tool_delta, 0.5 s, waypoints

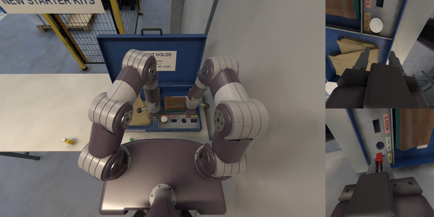R 168 785 375, 0 100 -1, 0 1 100, 19. L -48 790 354, 1 100 1, 0 1 -100, 57. Base. Head 0 62. Camera 1749, 0 88 47, 100 0 0

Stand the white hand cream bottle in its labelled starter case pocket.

R576505545500500500492 L390581494499500500497 B500500500
